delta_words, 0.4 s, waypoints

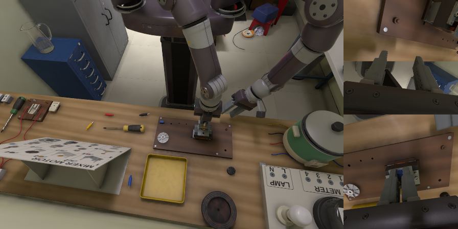R 112 629 332, 1 100 2, 99 -1 -15, 11. L 229 674 395, -53 85 -7, -85 -53 2, 50. Base. Camera 738, -3 87 50, 100 4 0

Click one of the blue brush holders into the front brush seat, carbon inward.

R left 1 down 8 away 1 tipaway 0 close 11 L right 1 down 1 near 1 tipaway 0 B500500500
